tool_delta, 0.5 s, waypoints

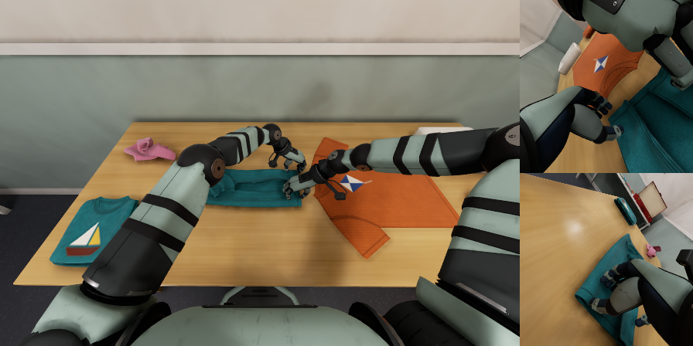R 128 544 314, -1 100 1, -100 -1 -1, 32, tips 13 17 104, 17 61 106, 4 61 105, -10 62 102. L 135 545 436, 1 100 -1, -100 1 -4, 32, tips 13 -17 104, 18 -62 105, 3 -61 105, -11 -62 102. Base. Head 0 52. Camera 583, 0 79 61, 100 0 0

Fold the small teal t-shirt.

R499506518500500500501t500500501i500500500m500500500r500500500 L500505519499500501499t500500500i500500500m500500500r500500500 B500500500
